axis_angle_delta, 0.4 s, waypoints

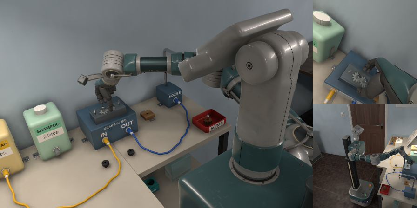R 703 14 948, 0 -1 -100, 100 -1 0, 51, tips 15 14 124, 24 80 125, 7 80 125, -11 42 56, -22 41 51. Base. Camera -149 300 1491, 73 -43 -54, -55 -83 -7

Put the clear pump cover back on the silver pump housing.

position: 0.0 -0.1 -1.0; gripper: 3.6; thumb: 0.2 2.1 -0.4; index: -0.1 -1.2 -0.2; middle: 0.0 -0.9 -0.2; ring: 0.0 0.0 0.0; little: 0.0 0.0 0.0
base: 0.0 0.0 0.0
